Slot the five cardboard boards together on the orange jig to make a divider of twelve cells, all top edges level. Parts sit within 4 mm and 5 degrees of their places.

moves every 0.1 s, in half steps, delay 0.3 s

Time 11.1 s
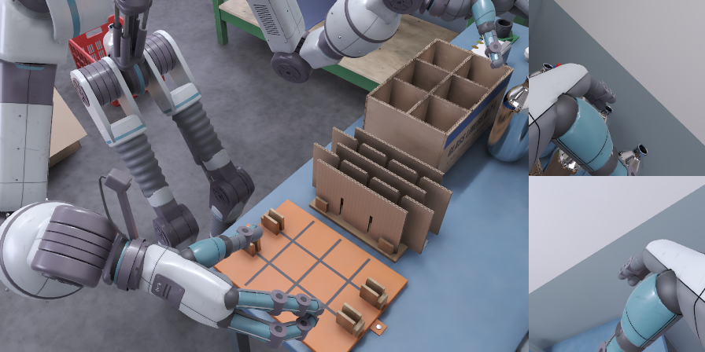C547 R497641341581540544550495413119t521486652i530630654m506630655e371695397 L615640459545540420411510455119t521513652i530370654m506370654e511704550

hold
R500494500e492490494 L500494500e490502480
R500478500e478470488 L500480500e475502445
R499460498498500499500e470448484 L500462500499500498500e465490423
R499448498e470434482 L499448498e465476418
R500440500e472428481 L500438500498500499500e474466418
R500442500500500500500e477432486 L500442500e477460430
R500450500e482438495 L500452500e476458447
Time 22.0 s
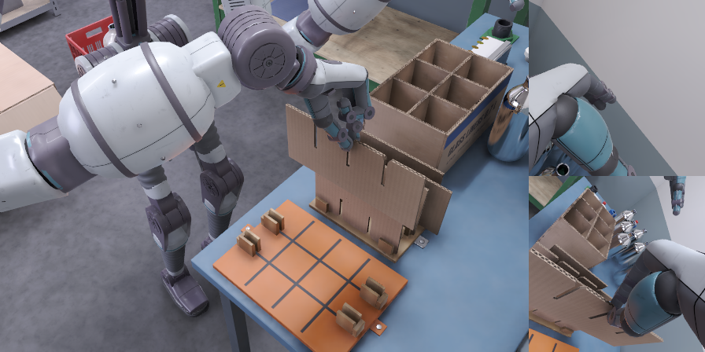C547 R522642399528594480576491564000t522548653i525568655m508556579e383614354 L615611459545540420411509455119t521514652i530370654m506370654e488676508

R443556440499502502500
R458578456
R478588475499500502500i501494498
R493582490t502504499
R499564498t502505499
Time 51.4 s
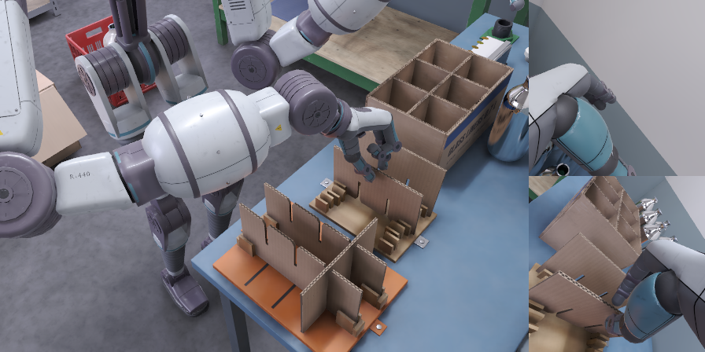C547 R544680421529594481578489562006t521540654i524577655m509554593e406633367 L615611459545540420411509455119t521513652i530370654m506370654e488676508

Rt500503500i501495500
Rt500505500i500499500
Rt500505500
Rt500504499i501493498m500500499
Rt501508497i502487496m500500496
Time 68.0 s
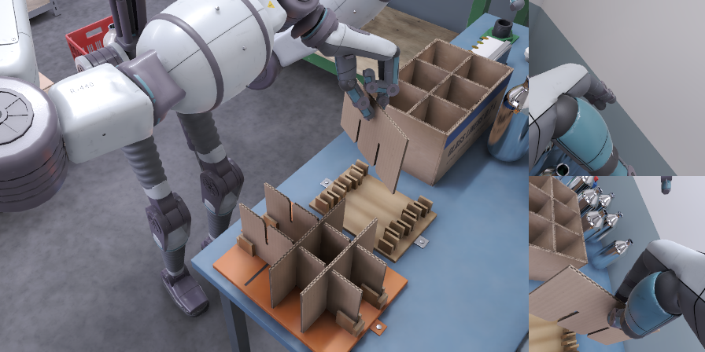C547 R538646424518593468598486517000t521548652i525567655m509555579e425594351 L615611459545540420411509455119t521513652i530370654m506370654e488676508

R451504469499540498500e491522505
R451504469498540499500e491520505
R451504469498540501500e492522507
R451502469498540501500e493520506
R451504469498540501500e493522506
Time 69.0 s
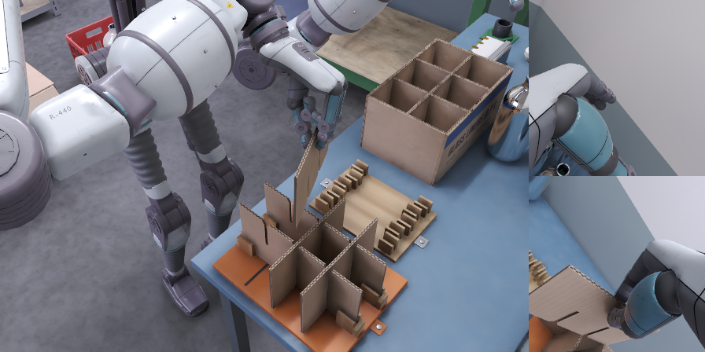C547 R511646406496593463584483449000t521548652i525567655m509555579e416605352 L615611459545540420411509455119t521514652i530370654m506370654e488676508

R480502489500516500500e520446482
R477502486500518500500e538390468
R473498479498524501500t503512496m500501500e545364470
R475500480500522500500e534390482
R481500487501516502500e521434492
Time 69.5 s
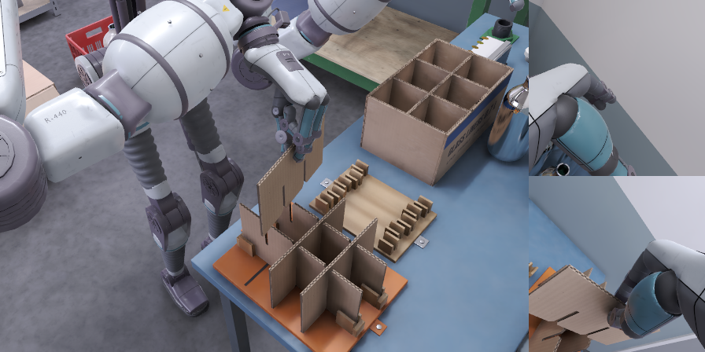C547 R503647402490593464571482432000t521548652i525567655m509555579e415603351 L615611459545540420411509455119t521514652i530370654m506370654e488676508

R488502493501510502500e512470497
Re506488498
hold
hold
hold
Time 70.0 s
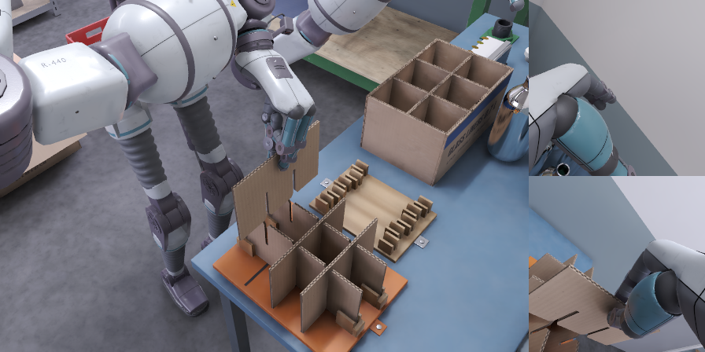C547 R497647397484592465560481422000t521548652i525567655m509556579e422580347 L615611459545540420411509455119t521514652i530370654m506370654e488676508

hold
R498512499502498499500e503484497
R496524499e508474498
R498526499501498502500e508486500
R500522500e505502503
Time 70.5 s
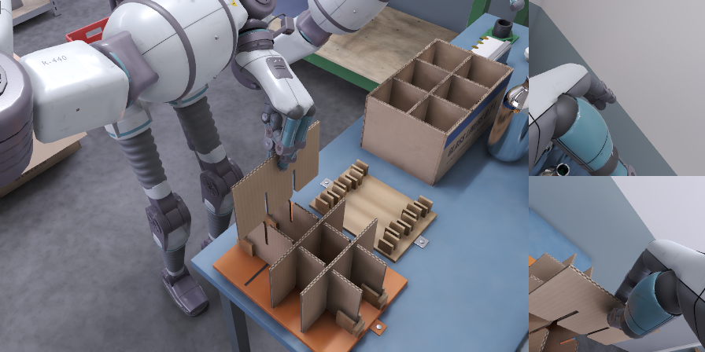C547 R497647397484592465560481422000t521548652i525567655m509556579e423580347 L615611459545540420411509455119t521514652i530370654m506370654e488676508

R498528501e501514502
R500530500e501516502
R500538500e501520504
R500550500e502526506
R500558500e502530506
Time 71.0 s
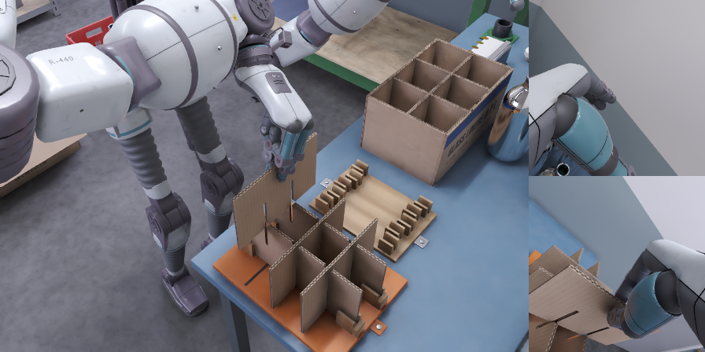C547 R497655397484592466561482423000t521548652i525567655m509556579e424578347 L615611459545540420411509455119t521514652i530370654m506370654e488676508

R499558498e502532506
R499558498e502532506
R500558500e502532508
R500558500e503530510
R500558500e503530510
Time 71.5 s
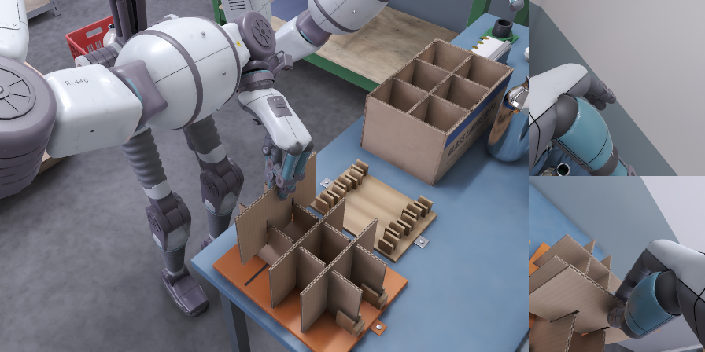C547 R497667397484592466561482423000t521548652i525568655m509556579e425584348 L615611459545540420411509455119t521514652i530370654m506370654e488676508

R498552501e502528508
R498544499e500522506
R498536501e500518506
R498530501e500516506
R498520501e501512502
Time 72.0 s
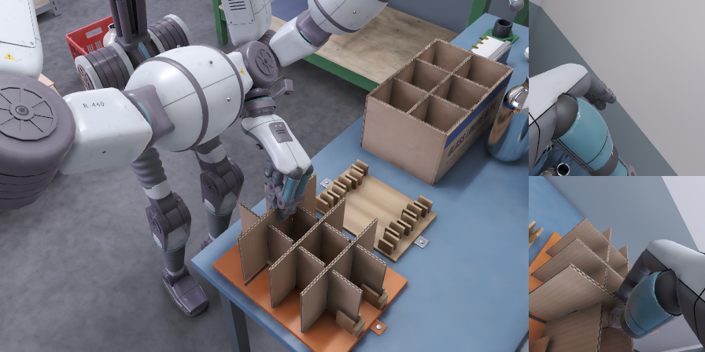C547 R497680397484592465561482423000t521548652i525568655m509556579e426592351 L615611459545540420411509455119t521514652i530370654m506370654e488676508

R498512501t504510497e500506500
hold
hold
R498504501t504507498i502490496
R498498501t501502499i500497499
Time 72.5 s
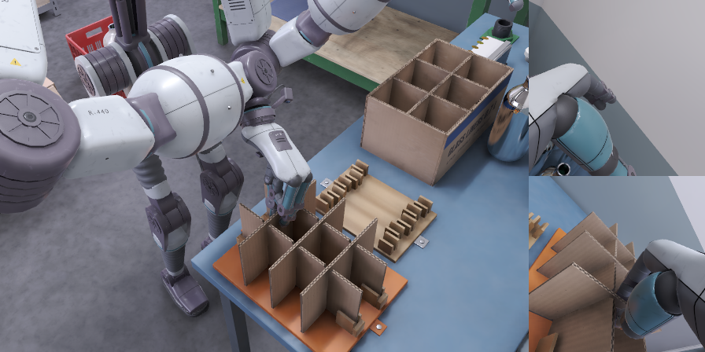C547 R497684397484592465560481423000t520549652i525568655m509556579e426595351 L615611459545540420411509455119t521513652i530370654m506370654e488676508

Rt500499500i500501500
R500498500
hold
Rt500499500i500501500
Rt500497500i500503500
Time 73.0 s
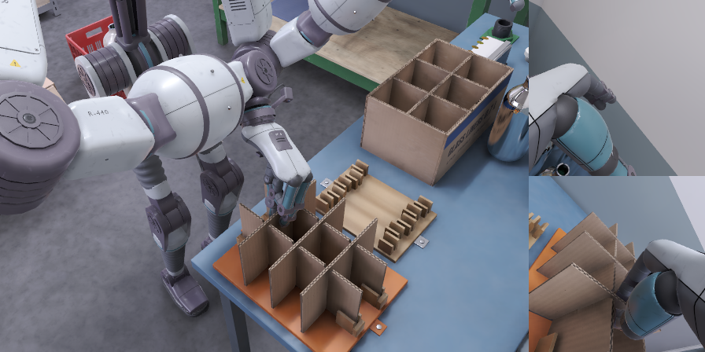C547 R497684397484593466561482423000t520548652i524570655m509556579e426595351 L615611459545540420411509455119t521514652i530370654m506370654e488676508

Rt500493500i499507499m500498503
Rt501493501i499506500m500499504
Ri499504500m500499509
R500500500t501497501m500501506
R500486500t501495500i500503500m500500504
R500466500t501498500i500501500m500500503
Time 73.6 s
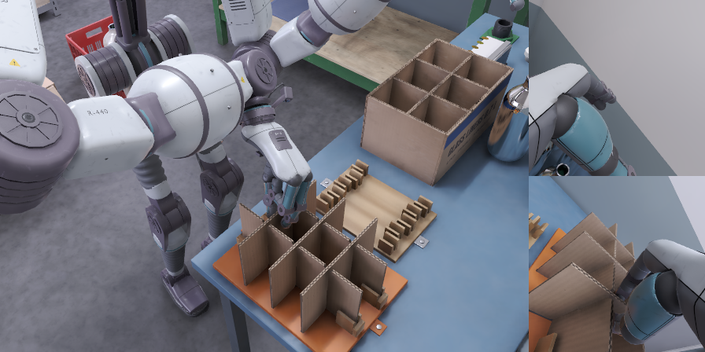C547 R497684397484593466561482423004t520541652i524577655m509555582e426594351 L615611459545540420411509455119t521514652i530370654m506370654e489676508

R496442501t500496500i499504500m500500503e495468491
R489424505t500494500i499506500e495458489
R474414518t500491500i499509500m499500503e490460488
R457416530t501489500i499510500e488468489
R448420534t501488500i499511500m500500502e503454491
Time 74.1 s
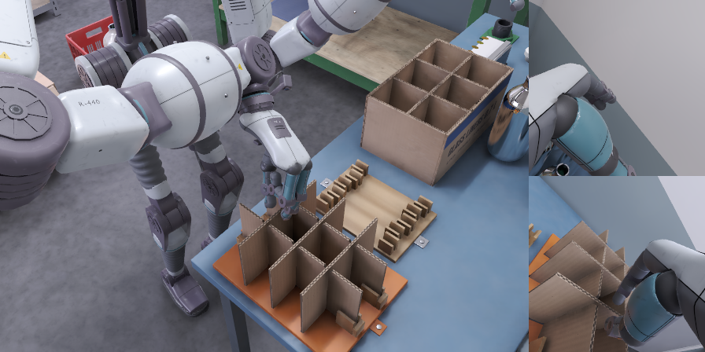C547 R496675397484593466561482423011t521536653i523580655m509555589e425591350 L615611459545540420411509455119t521514652i530370654m506370654e488676508

R449428534t500488500i499511500m500500501e534414494
R460446526t500488500i499511500e544404500
R474462518t500489500i500511500e535426504
R486482508t500489500i500511500e521462502
R494494502t500489500i500511500e511486501
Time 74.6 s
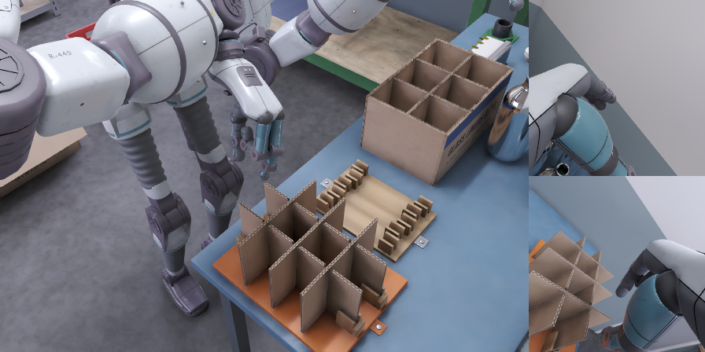C547 R485654405485593466561481423036t521520653i522596655m508555592e426577347 L615611459545540420411509455119t521514652i530370654m506370654e488676508

Rt500488500i500511500e504498501
Rt500488500i500511500
Rt500489500i500511500
R501502502500500500500t500489500i500510499
R500500500t500490499i500509498
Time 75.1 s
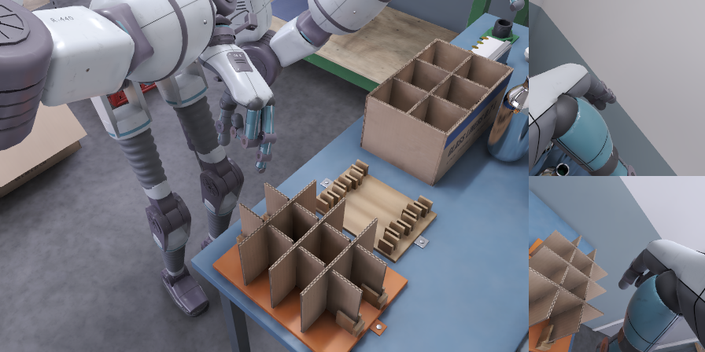C547 R482650406484593466561482423062t521502653i521614655m508555592e431566348 L615611459545540420411509455119t521514652i530370654m506370654e488676508

hold
hold
hold
hold
hold
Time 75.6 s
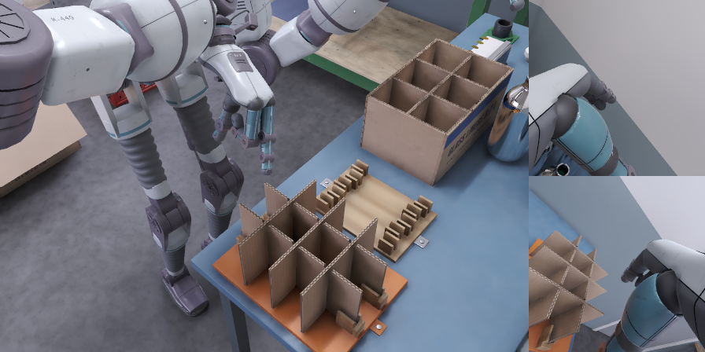C547 R482650406484593466561482423084t521487652i521628653m508555592e431566348 L615611459545540420411509455119t521514652i530370654m506370654e488676508

hold
hold
hold
hold
hold
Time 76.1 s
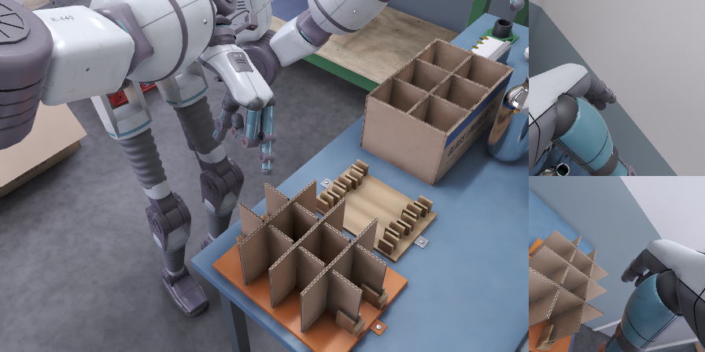C547 R482650406484593466561482423085t522486652i521628653m508555592e431566348 L615611459545540420411509455119t521513652i530370654m506370654e488676508

hold
hold
hold
hold
hold
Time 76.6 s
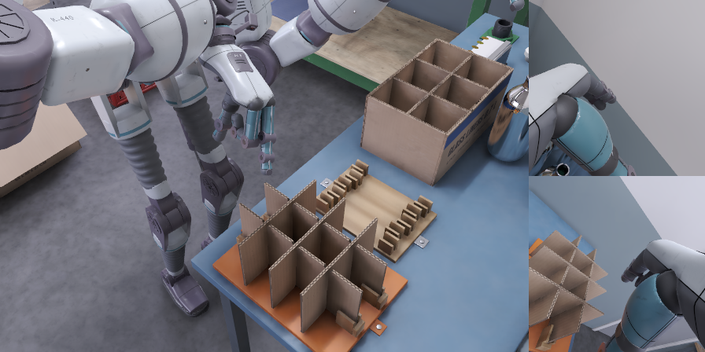C547 R482650406484593466561482423085t522486652i521628653m508555592e431566348 L615611459545540420411509455119t521514652i530370654m506370654e488676508

done
